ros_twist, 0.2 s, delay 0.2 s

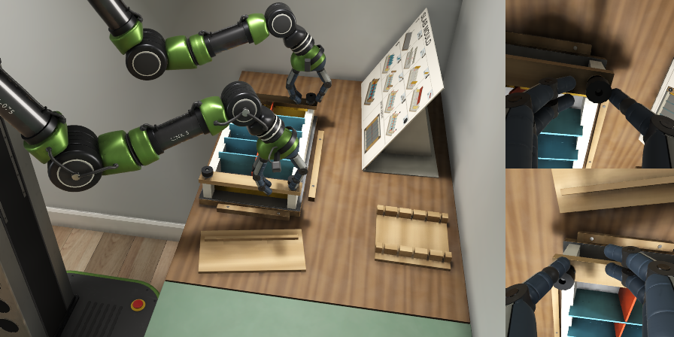R 618 19 961, 5 1 -100, -98 -20 -5, 39, tips 0 -31 146, 12 24 147, -12 25 146. L 642 390 961, 5 1 -100, 100 7 5, 37, tips 0 30 146, 12 -24 146, -12 -25 147. Base. Camera 738 -954 1833, -14 75 -64, 98 18 0

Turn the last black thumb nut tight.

right_twist: {linear: {x: 0.062, y: 0.069, z: -0.001}, angular: {x: 0.00, y: 0.00, z: 0.00}}
right_gripper: {position: 0.031}
right_thumb: {thumb_x: 0.000, thumb_y: 0.005, thumb_z: 0.002}
right_index: {index_x: 0.000, index_y: 0.000, index_z: 0.000}
right_middle: {middle_x: 0.000, middle_y: 0.000, middle_z: 0.000}
left_twist: {linear: {x: -0.084, y: 0.045, z: 0.000}, angular: {x: 0.00, y: 0.00, z: 0.00}}
left_gripper: {position: 0.033}
left_thumb: {thumb_x: 0.000, thumb_y: -0.005, thumb_z: 0.004}
left_index: {index_x: 0.000, index_y: 0.000, index_z: 0.000}
left_middle: {middle_x: 0.000, middle_y: 0.000, middle_z: 0.000}
cmd_vel: {linear: {x: -0.001, y: -0.001}, angular: {z: 0.01}}
